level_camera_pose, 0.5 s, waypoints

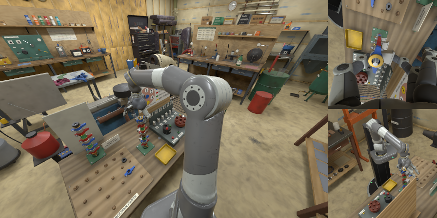R -158 482 542, -3 100 1, -85 -3 52, 55, tips 0 -41 176, 30 110 169, 0 37 178, -30 109 169. Camera 769, 0 60 80, 100 0 0
R461621385497600501415497552055t500500500i500500500m500500500r500500500

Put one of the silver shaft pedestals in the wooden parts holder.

R460605385497600501415497552041t500514497i500489507m500479495r500487507
